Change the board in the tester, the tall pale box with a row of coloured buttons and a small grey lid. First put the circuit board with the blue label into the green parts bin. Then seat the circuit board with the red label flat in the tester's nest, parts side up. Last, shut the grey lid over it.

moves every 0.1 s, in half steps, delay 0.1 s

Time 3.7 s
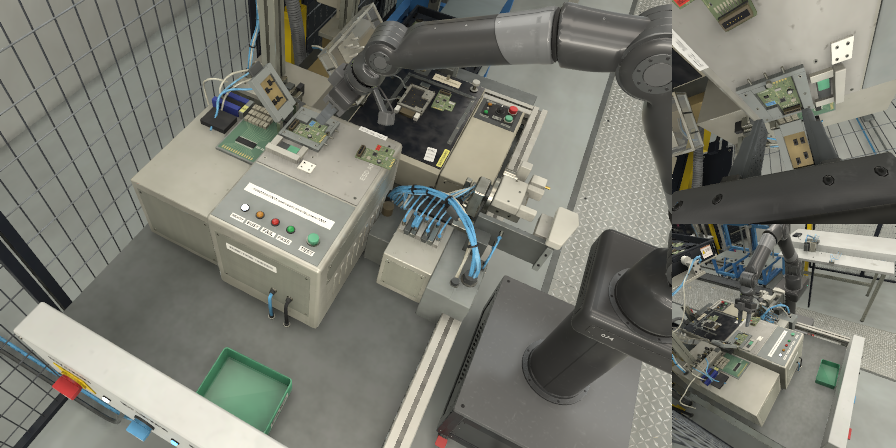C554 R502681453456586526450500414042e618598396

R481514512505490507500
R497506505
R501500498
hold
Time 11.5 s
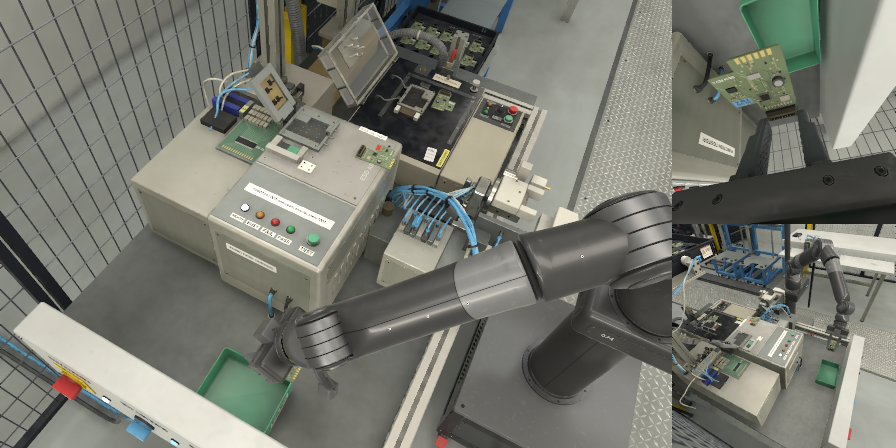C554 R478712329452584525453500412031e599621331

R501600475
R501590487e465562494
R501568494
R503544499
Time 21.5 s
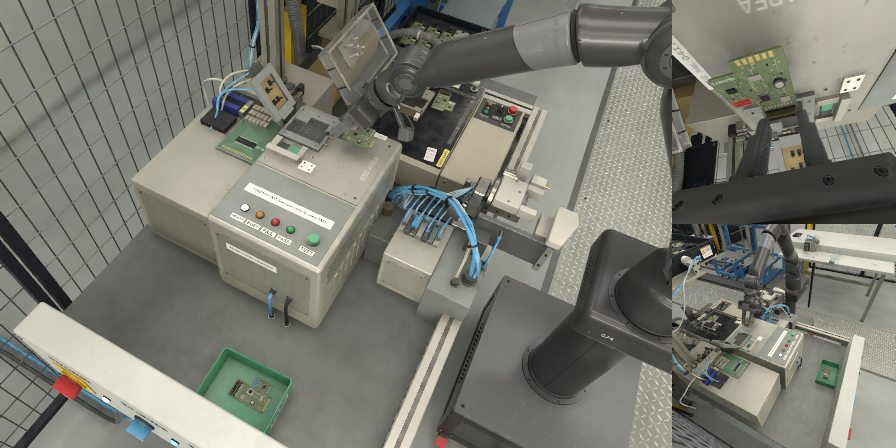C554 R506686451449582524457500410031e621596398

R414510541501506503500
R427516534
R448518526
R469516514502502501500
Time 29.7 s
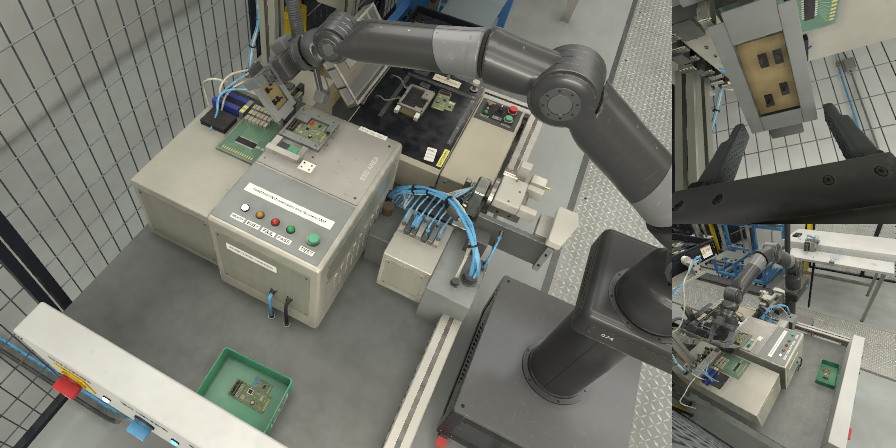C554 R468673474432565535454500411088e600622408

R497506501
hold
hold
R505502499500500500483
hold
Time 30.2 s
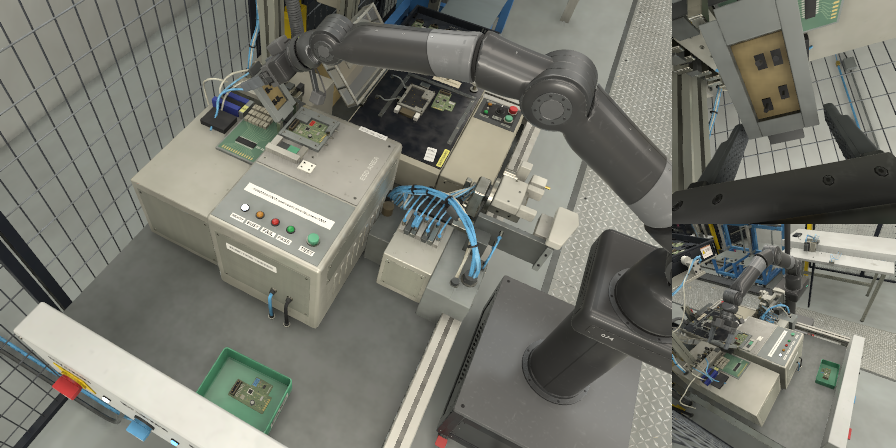C554 R467674474432564535454500411088e599623408

R504500498
hold
hold
hold
hold
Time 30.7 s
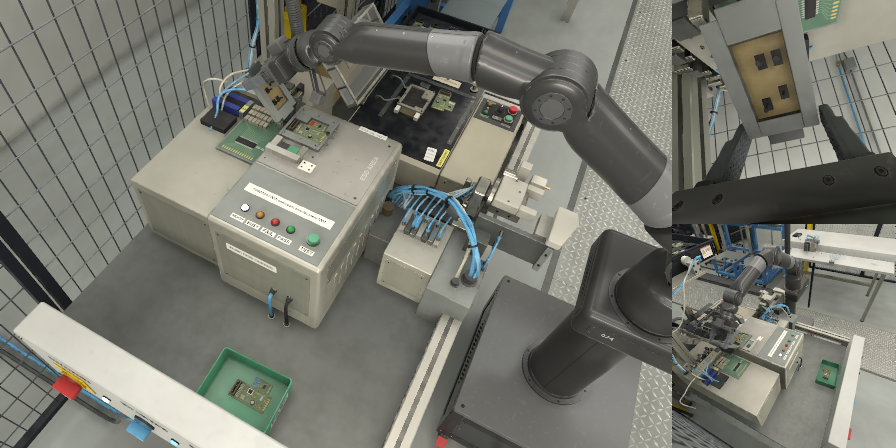C554 R467674475432564535453500411074e599623408

hold
R502500497500500500496
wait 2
R515490490501500498500
R530480485498500496500
R543476476497498494500
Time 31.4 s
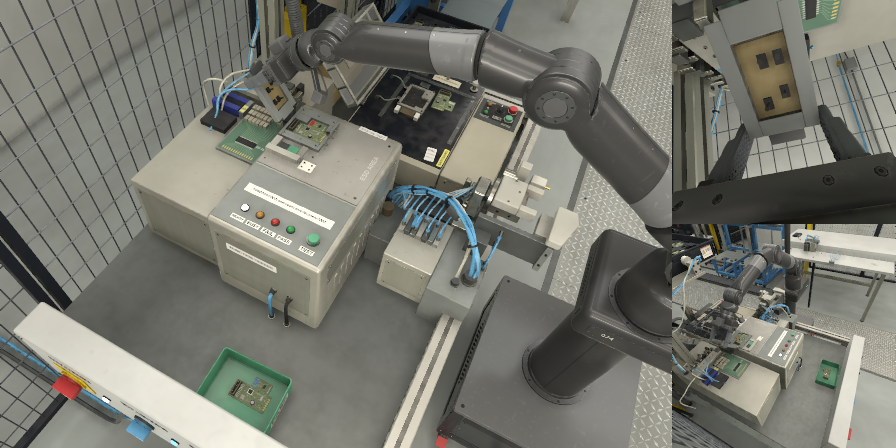C554 R470672473433565535453499412074e601620407

R553478473498498492500
R563482467494500490500
R572490463495498488500
R577502461495498488500e537460491
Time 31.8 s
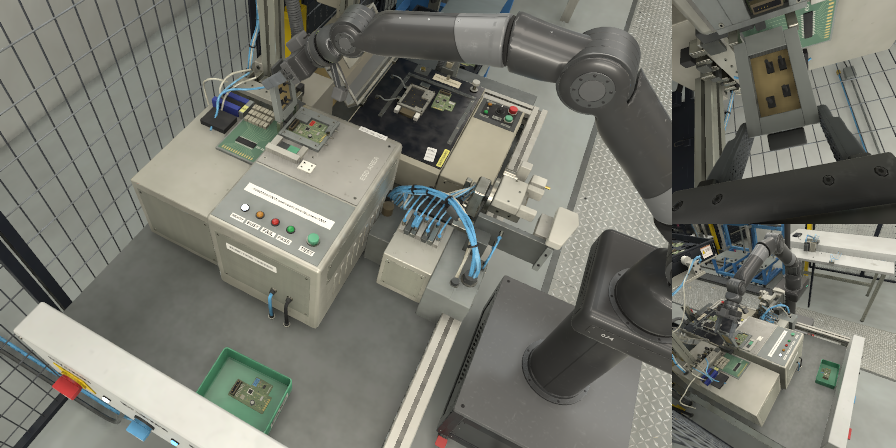C554 R482668467437570533454500411074e611607403

R578514460495500488500e533466491
R575530462493500489500
R571540465494498487500
R562550469494500487500
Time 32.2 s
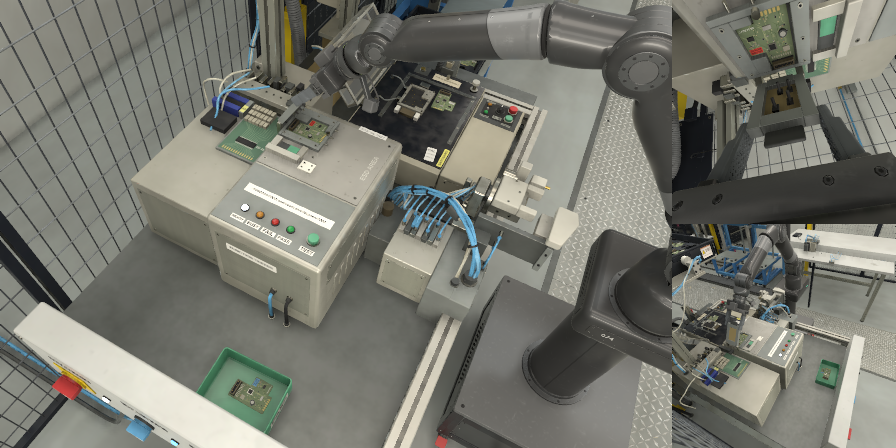C554 R497674459443576530453500411074e620597399

R551554476495500488500
R540556482495498488500
R531556486494500490500
R524550491496500491500
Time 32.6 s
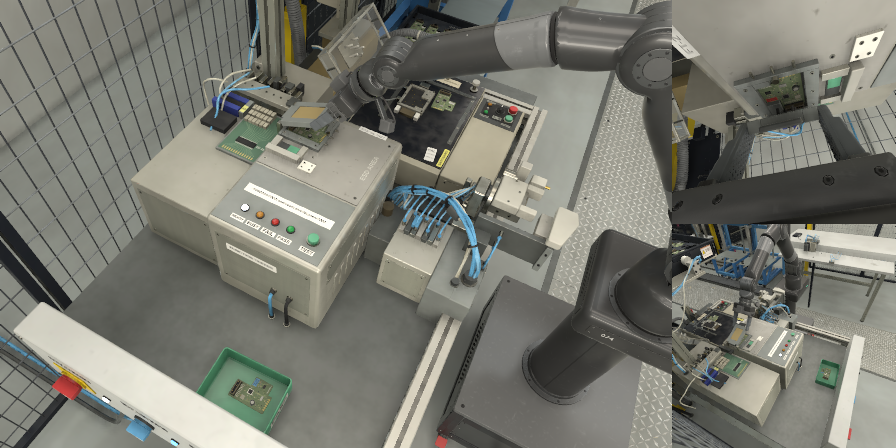C554 R504686455448581527453499412074e621596398

R517544494498500492500
R511532497
R508522498
R507510500
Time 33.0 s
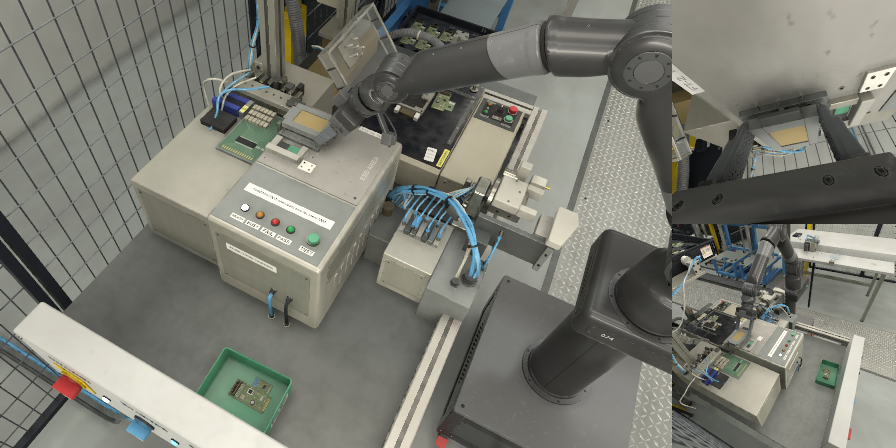C554 R506693454450582526453500412074e619598398

hold
hold
R507508500499500497512
hold
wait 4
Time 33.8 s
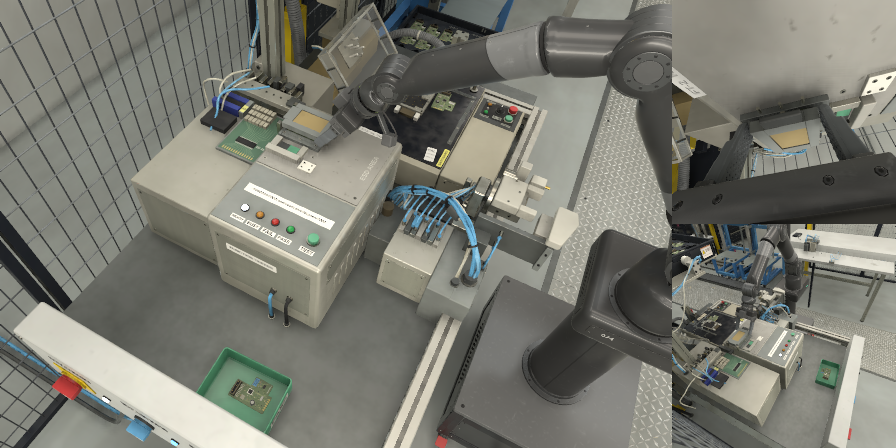C554 R507694454451583526453500412086e619598398

R503496499498498499524
R504486498
R509470496500500500500
R513452489
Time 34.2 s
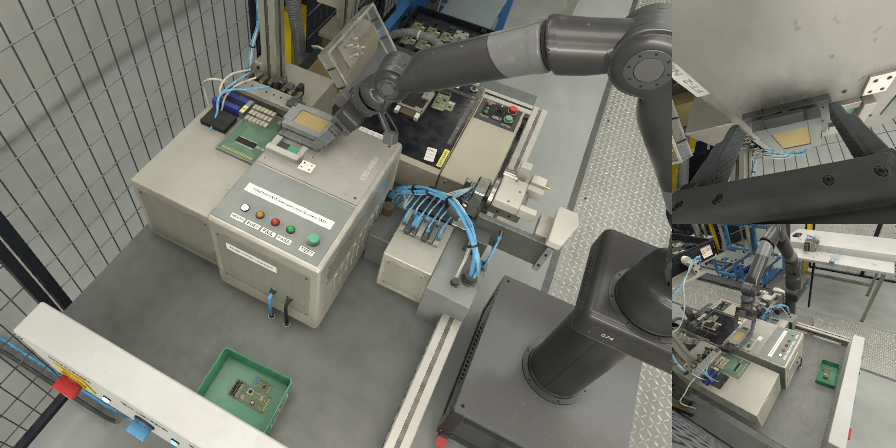C554 R507692454451583525454500411108e621597398

R527440485
R540436479
R544436475
R542444475
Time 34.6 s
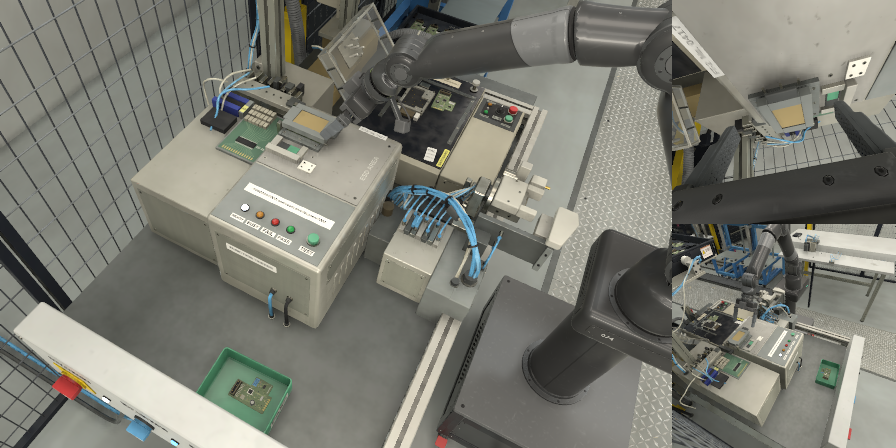C554 R513679450451583526454500411110e630589393

R534458480
R526474487
R514486492
hold
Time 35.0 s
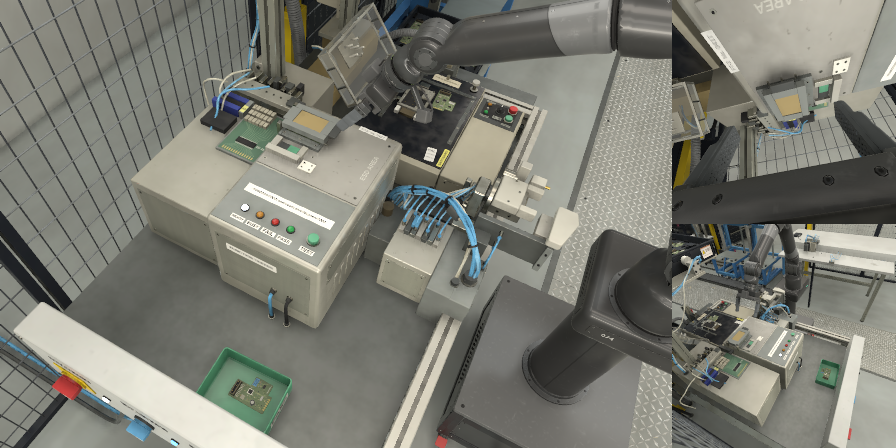C554 R520670447451583526454500411110e636585390

R503500499
hold
hold
hold
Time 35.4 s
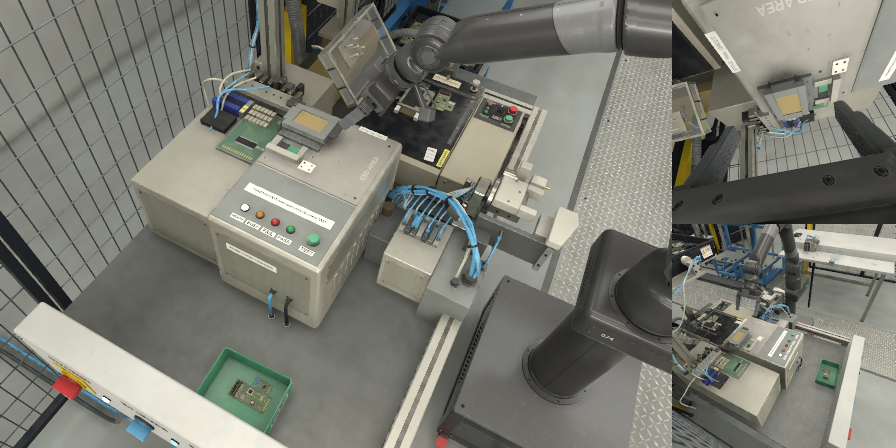C554 R520670447451583525454500411110e636585390

hold
hold
hold
hold
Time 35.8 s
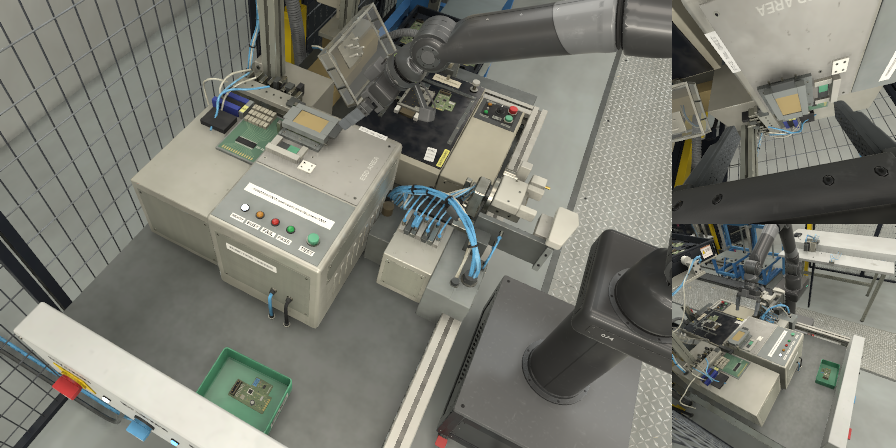C554 R520670447451583525454500411110e636585390

hold
hold
hold
hold
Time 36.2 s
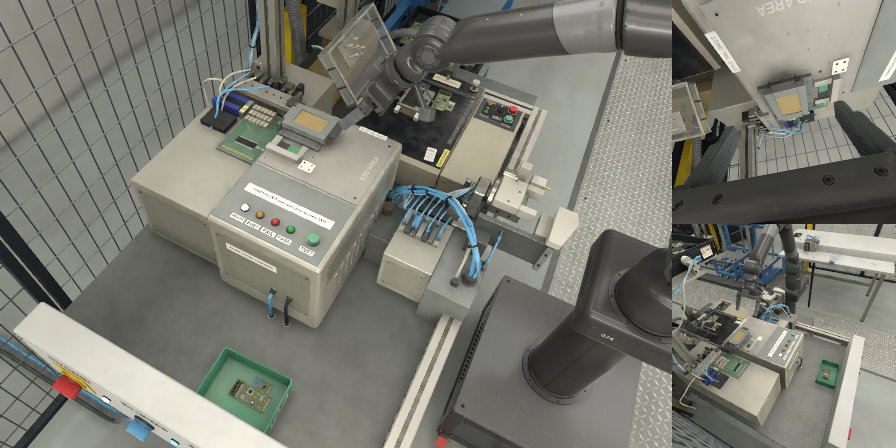C554 R520670447451583525454500411110e636585390

done
